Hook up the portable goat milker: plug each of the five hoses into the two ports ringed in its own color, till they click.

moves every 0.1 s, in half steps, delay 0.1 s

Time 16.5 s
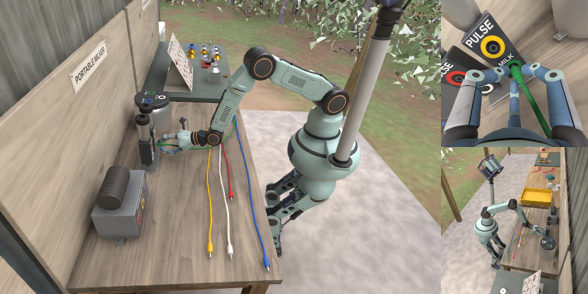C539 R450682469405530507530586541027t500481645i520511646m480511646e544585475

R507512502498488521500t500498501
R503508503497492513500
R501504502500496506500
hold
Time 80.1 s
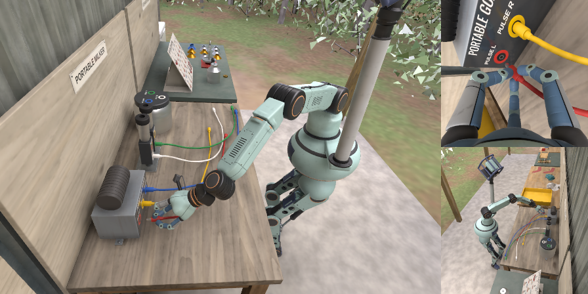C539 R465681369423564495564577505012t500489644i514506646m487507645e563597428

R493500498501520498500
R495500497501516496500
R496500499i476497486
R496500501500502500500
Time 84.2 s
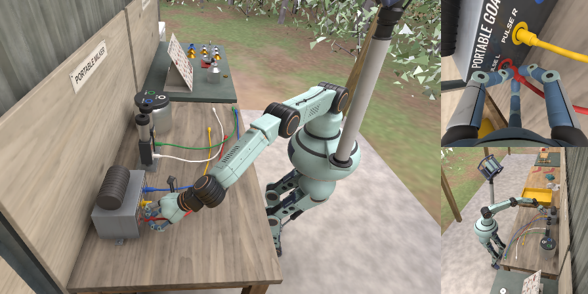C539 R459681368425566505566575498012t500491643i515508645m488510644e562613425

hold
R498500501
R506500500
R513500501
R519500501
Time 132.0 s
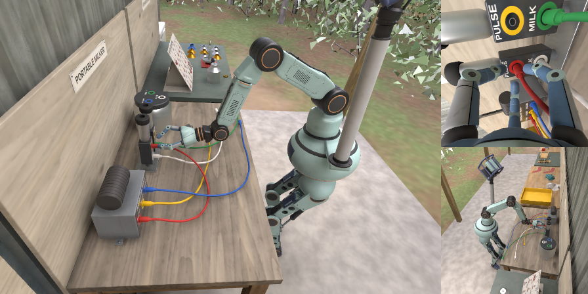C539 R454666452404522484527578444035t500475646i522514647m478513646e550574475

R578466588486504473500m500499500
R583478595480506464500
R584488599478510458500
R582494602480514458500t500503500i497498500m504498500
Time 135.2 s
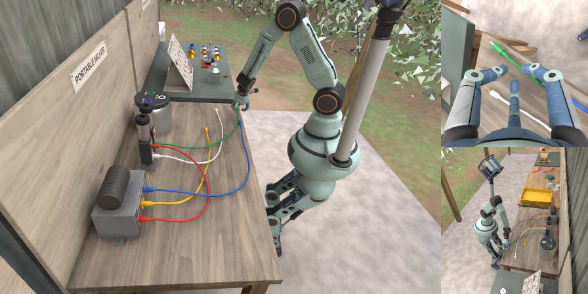C539 R544683567501588548497548412027t500479647i519511647m481511646e574550517

R500500500
hold
hold
R499512511
R495524520
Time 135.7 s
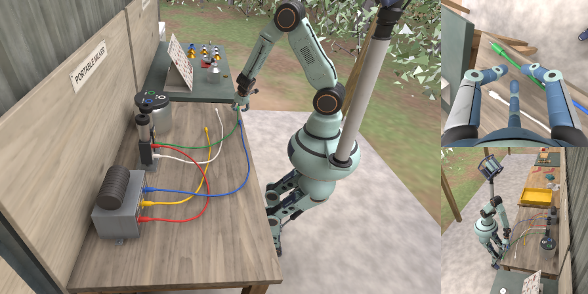C539 R544684567501588548498548412027t500479647i519511647m481511646e574550517

R494530524
R494528522
R496526514
R497524505
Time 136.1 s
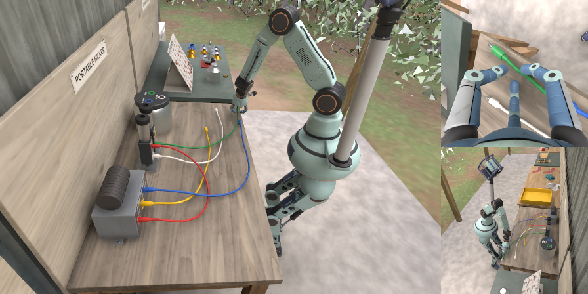C539 R543690572501588548498548412027t500479647i519511647m481511646e571555521

R496518499
R491510498
R479504500
R468500498
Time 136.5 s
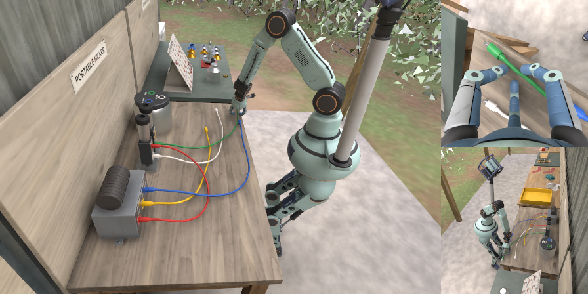C539 R541694572501588548498548412027t500479647i519510647m481511646e568558523

R462500498
R456500498
R453500496
R453500496
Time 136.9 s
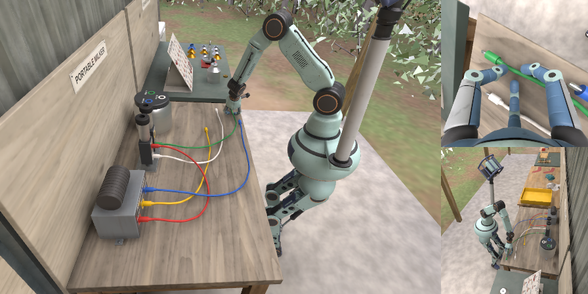C539 R533694571501588548498548412027t500479647i519510647m481511646e565561522

R458500497
R462500498
R473500499
R485500500
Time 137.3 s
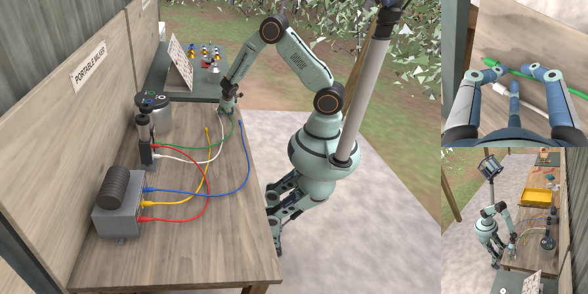C539 R524694571501588548498548412027t500479647i519510647m481511646e562563520

R496494499
R503484497
R507470496
R507460494
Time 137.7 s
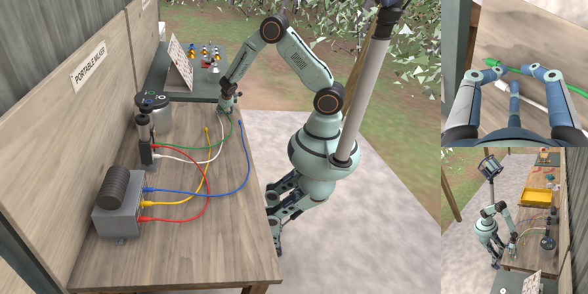C539 R523691570501588548498548412027t500479647i519510647m481511646e562563520

R505472495
hold
hold
hold
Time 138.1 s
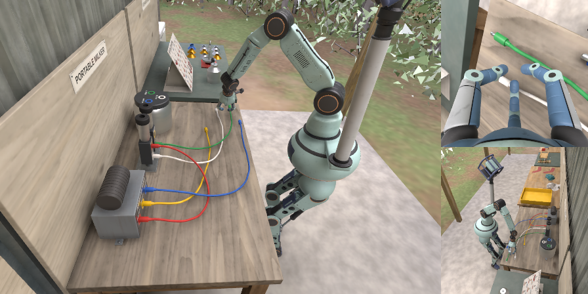C539 R524687569501588548498548412027t500479647i519510647m481511646e565559518

R498476492
R493452481
R484436457502496501500
R475428432505494503500
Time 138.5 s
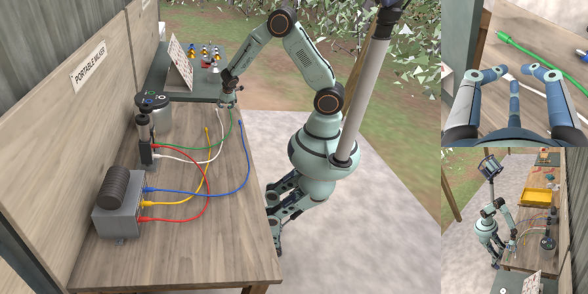C539 R523680567500588548498548412027t500479647i519510647m481511646e568555516

R470430413509494504500
R464442400511492503500
R459462391513490503500
R456480386513488503500
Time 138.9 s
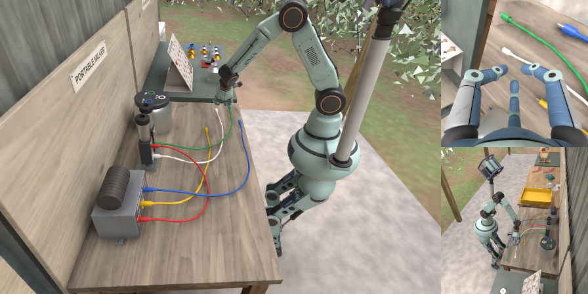C539 R516666547495584554501555416027t500479647i519510647m481511646e573547503

R455500382513488501500
R455518384513488501500
R457536390515490500500
R460550399515492500500
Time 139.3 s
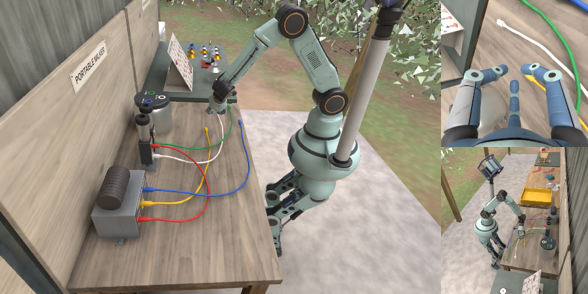C539 R506666521489577562508563423027t500479647i519510647m481511646e569549490

R469568432514496498500
R476578467512500497500
R485568498505502496500
R494550514
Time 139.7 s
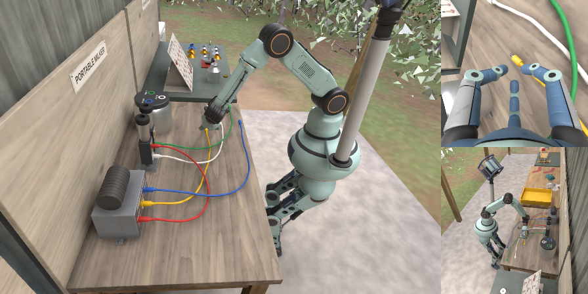C539 R500681509489571569510570430027t500479647i519510647m481511646e556564478

R500528515500500500500
R500510506
R501502502
hold
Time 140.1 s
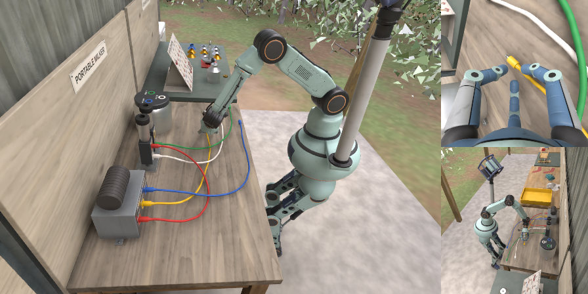C539 R500686511490571570510571430027t500479647i519510647m481511646e552569479

R500500500
hold
R501502502
R497506511500498500500
R496512522500494500500
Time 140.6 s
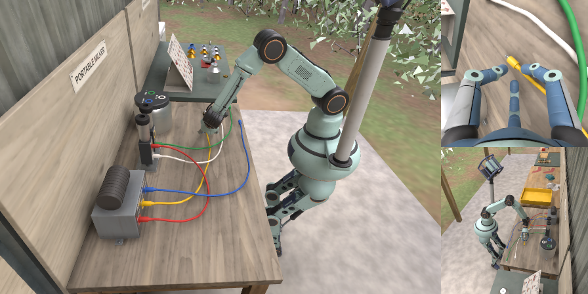C539 R500687511489571570510570430027t500479647i519510647m481511646e552569479

R495516528500492500500
R495518528500494500500
R494520524
R496522522
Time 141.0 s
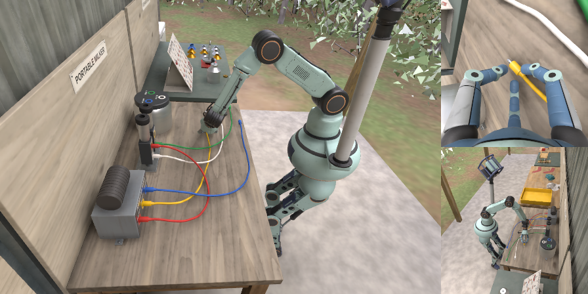C539 R498690517486571569514570430027t500479647i519510647m481511646e551571482

R497522513
R500518506
R501510502
hold
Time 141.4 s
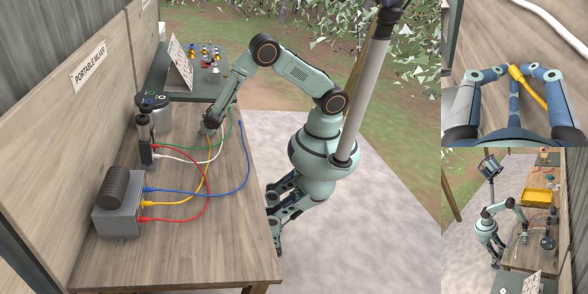C539 R498694520486571569513571430025t500479647i518508646m482509646e549574483

Ri500503501m500503501
Ri501504501m500504502
Rt500505500i496501501m503501501
R501512502i496500501m503501501
R501518502t500505500m504500501
Rt500501500i499503501m500504501
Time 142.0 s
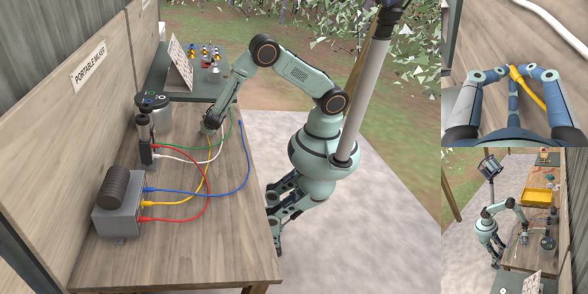C539 R498695519486571569513571430018t500482647i516505646m484505645e548575483

Rt500505498i495502499m505502499
R499502504t500507497i493501498m506502498
R499488504
R499472502i493500497m506500497
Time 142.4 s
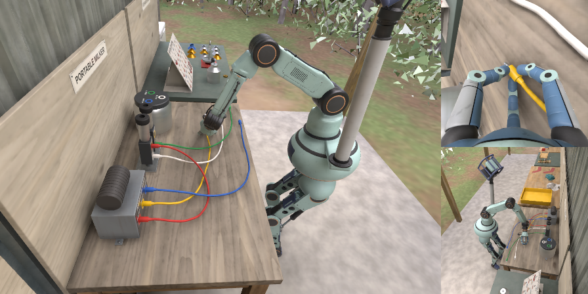C539 R498694520486571569514571431016t500483646i515505646m485506645e548575483

R500462500i492497495m508497496
R502474499t500503499i491495495m510496496
R500492500t500504498i490495494m511495495
R498498501i489495494m512495494
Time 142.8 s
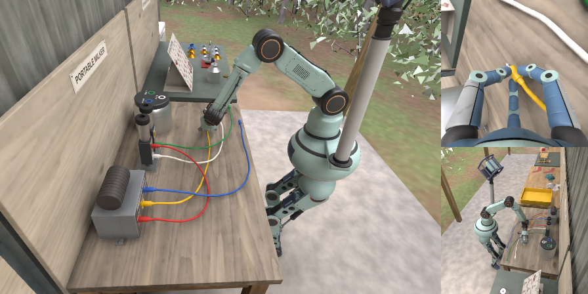C539 R498689520486571569514570430015t500486645i514506645m485506645e551570484

Rt500505497i487494493m512494493
R500496500498498501500i486494493m514494493
R499474496494494502500t500506497i485494492m515494492
R493450490488490501500t500507497i484493491
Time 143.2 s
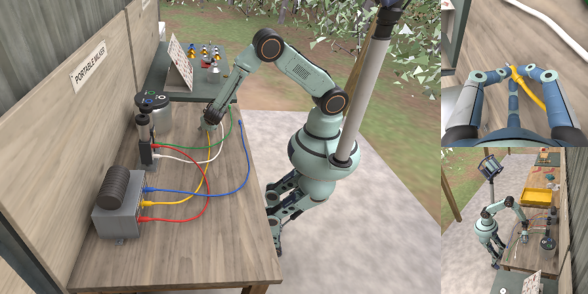C539 R498688520485572568514570430014t500486645i514505645m485505645e551570484

R485442477476480503500i483493491m517493491
R478448465468468503500t500508497i482492490m518493490
R474454458466460505500t500508496i481492489m519492489
R470460452467458507500
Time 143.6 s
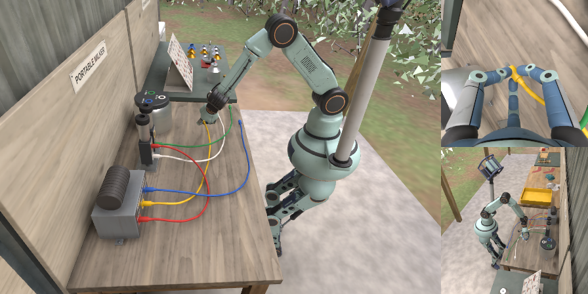C539 R494678515475581554524559423013t500487645i514505645m486505645e561557487

R469464448468456511500
R467468449471454514500
R467474447476452517500t500508497
R467480447478454517500
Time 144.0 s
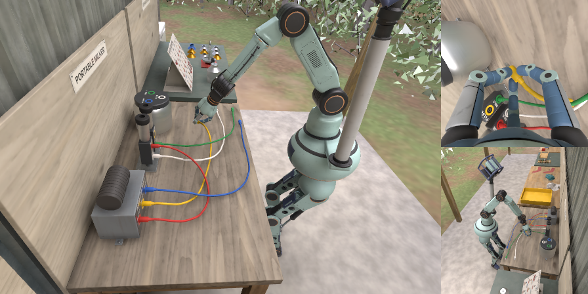C539 R486669501454587519549543424013t500487645i514505645m486505645e570548491

R478490458482466511500
R485496475490480509500
R485498483494486510500i480493488
R487498483494486510500
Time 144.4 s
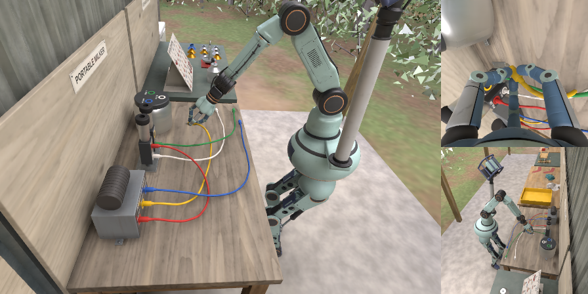C539 R481666493444583499562541433013t500487645i514504645m486506645e571547493

R490500480494486510500
R489500476494482510500
R480502464492474517500t500507497i479494488
R470504452488466524500
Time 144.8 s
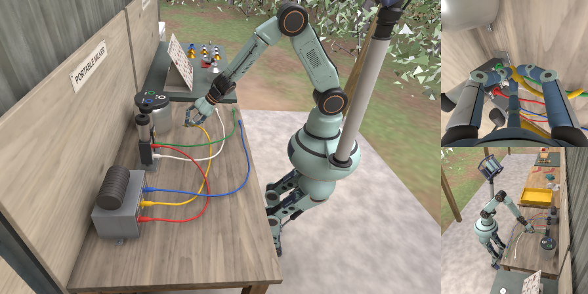C539 R478666487439578488567543440013t500487645i514504645m486506645e570548494

R463506450489464528500
R458506454490466532500
R449508460493470533500
R445510466494474531500i478495488
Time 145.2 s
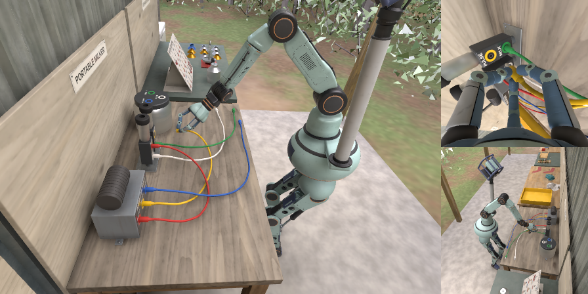C539 R469667476430562465570554454013t500487645i514504645m486506645e563555496

R446508478496484522500
R454508490497494511500
R472504495
R489502499
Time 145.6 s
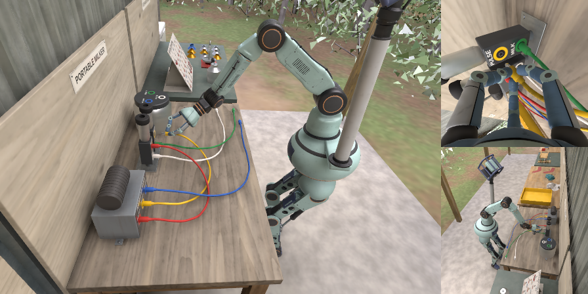C539 R459668472426552457567562460012t500487645i514505645m486506645e555565497

hold
R500500500t500506497i478495487m519492488
hold
hold
Rt500505498i478496488
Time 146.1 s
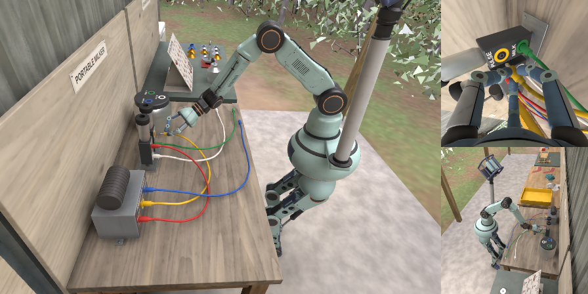C539 R457668472426551457567562459012t500487645i514505645m486506645e554566496

R498500501
R492500500501500496500
R484500500500500492500
R480500502500502492500
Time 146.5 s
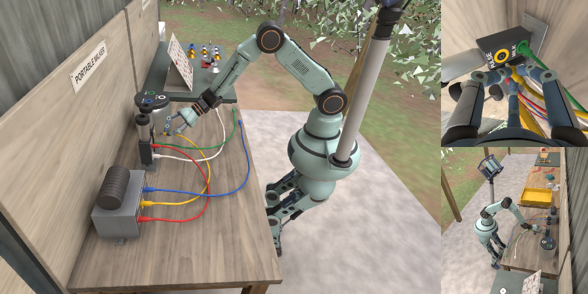C539 R457668472426552457568562460013t500487645i514505645m486506645e554566496

R482500501502502491500
R485500500i478496487
R485500498
R488502495
